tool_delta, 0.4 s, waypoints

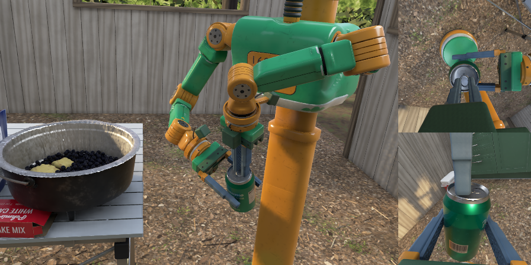R 131 425 712, 73 39 -57, -69 43 -58, 65. L 112 357 697, 12 92 36, -70 -17 69, 12. Camera 508, 2 37 93, 100 -5 0

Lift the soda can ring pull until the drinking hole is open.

R503500499500500499490 L499500498500498501488
